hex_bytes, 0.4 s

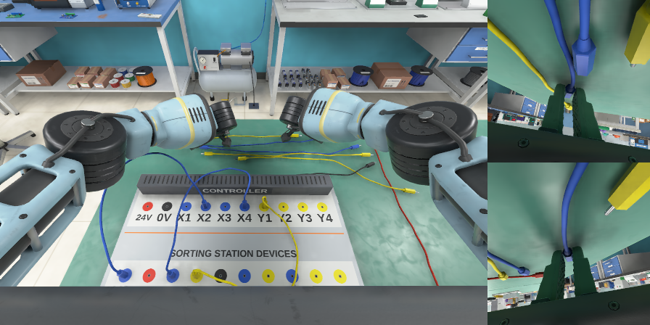R 280 495 525, 67 68 31, -42 1 91, 12. L -200 495 497, -68 68 29, -39 0 -92, 11. Base. Head 0 51. Camera 1361, 0 78 63, 100 0 0

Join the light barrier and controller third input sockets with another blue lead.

7858166FB7FF86B848FF978B7E96F47FC8627B1FF2800800800800800
